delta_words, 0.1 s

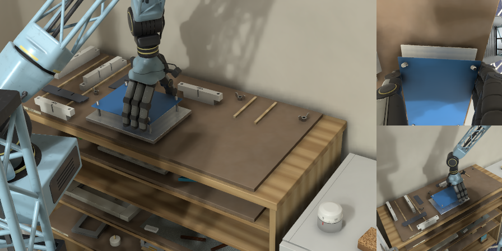R -160 946 1571, 0 100 -2, -57 -2 -82, 152, tips 0 -94 175, 30 91 178, 0 91 178, -30 91 178. Camera 1010, -3 54 84, 100 6 0

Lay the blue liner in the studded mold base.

R right 1 down 1 tipaway 0 close 5t500519507i500490504m500490504r500490504
